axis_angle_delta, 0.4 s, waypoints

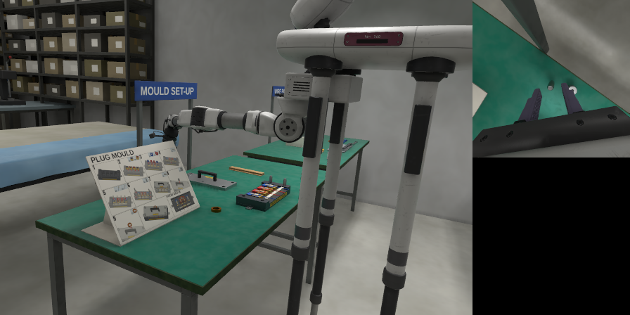R 938 -134 94, 17 19 -97, 75 -66 0, 40. Base. Camera -156 1115 523, 47 -86 -22, -87 -49 6

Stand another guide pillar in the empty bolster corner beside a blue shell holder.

position: -0.1 0.2 -4.7; rotation: -0.26 -0.96 0.12 0.2
base: 0.0 0.0 0.0
